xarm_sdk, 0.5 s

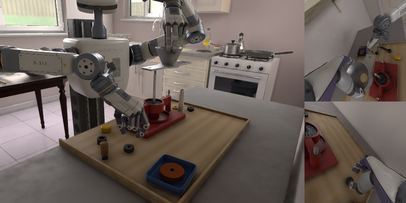R 557 -222 907, -3 4 -100, 83 56 0, 31, tips 16 26 123, 23 71 125, 6 72 124, -10 40 65, -21 39 58. L 494 5 1134, 0 0 -100, -76 64 0, 89, tips 14 3 124, 24 -102 126, 6 -99 125, -10 -42 56, -22 -41 51. Base. Camera 1004 -589 1210, -66 67 -34, 70 71 3
right.set_servo_cartesian([557.0, -221.8, 906.9, -179.9, -3.0, 124.1])
right.set_gripper_position(272)
right.move_thumb(15.7, 25.6, 123.4)
right.move_index(23.1, 71.2, 124.8)
right.move_middle(6.1, 71.6, 124.4)
right.move_ring(-9.9, 40.3, 64.6)
right.move_little(-21.4, 39.2, 58.2)
left.set_servo_cartesian([493.5, 4.6, 1134.2, 179.8, 0.0, -130.1])
left.set_gripper_position(784)
left.move_thumb(14.3, 3.3, 124.4)
left.move_index(23.8, -101.8, 125.5)
left.move_middle(6.3, -98.7, 125.5)
left.move_ring(-9.9, -41.7, 56.4)
left.move_little(-21.6, -41.4, 51.1)
base.move(0.0, 0.0, 0.0)

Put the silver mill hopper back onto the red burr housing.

right.set_servo_cartesian([560.4, -229.0, 888.2, -179.8, -0.5, 122.9])
right.set_gripper_position(364)
right.move_thumb(15.5, 19.0, 124.9)
right.move_index(23.4, 74.9, 125.9)
right.move_middle(6.1, 75.4, 125.5)
right.move_ring(-9.9, 40.4, 66.2)
right.move_little(-21.1, 39.3, 59.8)
left.set_servo_cartesian([461.5, -26.6, 1103.8, 179.8, 0.1, -127.1])
left.set_gripper_position(655)
left.move_thumb(14.9, -21.7, 125.5)
left.move_index(23.6, -87.8, 128.5)
left.move_middle(6.2, -88.0, 125.4)
left.move_ring(-9.9, -43.3, 55.7)
left.move_little(-21.2, -41.4, 51.0)
base.move(0.0, 0.1, 0.0)
